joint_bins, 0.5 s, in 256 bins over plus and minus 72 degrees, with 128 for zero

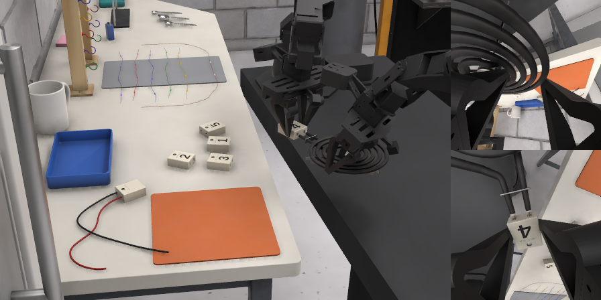R joints 71 20 87 -4 76 137, 213 -63 82, 5 -7 -100, 90 44 2, 35. L joints 81 -1 120 -32 43 53, 194 93 91, 42 -31 -86, 73 68 11, 42. Camera 586 959 639, -20 -85 -49, -97 23 0

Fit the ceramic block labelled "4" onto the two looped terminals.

130 128 127 129 129 141 95 128 128 128 127 127 125 122
